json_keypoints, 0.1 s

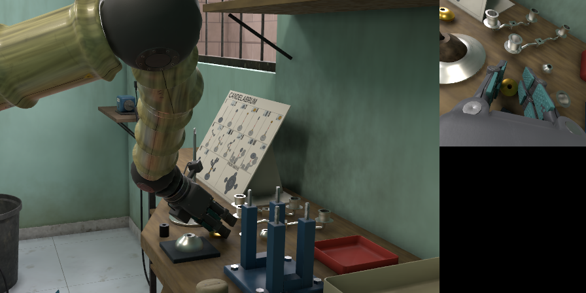R 762 -73 852, 73 23 -64, 30 -95 0, 34. Camera 282 -1122 1259, 41 89 -20, 91 -41 1
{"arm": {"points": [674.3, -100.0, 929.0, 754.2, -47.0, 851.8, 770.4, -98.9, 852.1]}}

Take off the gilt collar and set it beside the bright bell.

{"arm": {"points": [674.5, -100.3, 928.8, 751.7, -38.6, 851.5, 773.3, -107.9, 851.9]}}
